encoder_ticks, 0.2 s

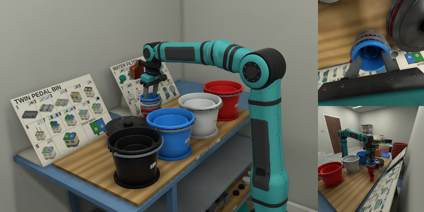R joints 13 2 95 2 72 -10, 704 -137 166, 18 -1 -98, 5 100 0, 55. Camera -248 1043 722, 56 -74 -37, -80 -59 -4
2191,2071,3131,2068,2873,1935,55

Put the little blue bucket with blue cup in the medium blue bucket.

2181,2070,3129,2039,2875,2100,59
